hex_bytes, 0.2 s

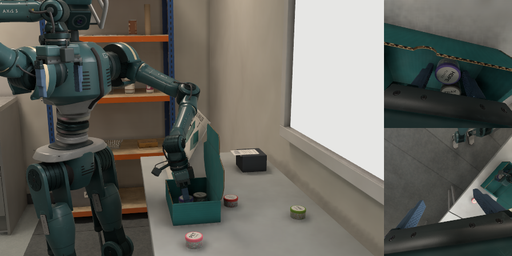R -358 159 1184, 0 100 0, 56 0 83, 110. L -27 589 1450, 18 98 2, -14 1 99, 66. Base. Camera 1414, 0 22 98, 100 1 0

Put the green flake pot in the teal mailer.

8008008008008008000007FE8068067F9807802671800800800
